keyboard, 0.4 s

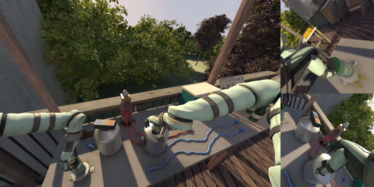R 63 394 286, 0 100 0, -55 0 83, 63, tips 12 1 104, 20 77 105, 5 77 106. L -315 515 207, -1 100 -1, 0 1 100, 35, tips 13 -16 104, 20 -63 105, 5 -62 105. Base. Camera 666, 1 53 85, 100 -1 0

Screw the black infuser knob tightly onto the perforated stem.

R> a1 x1 L> a1 w1 q46
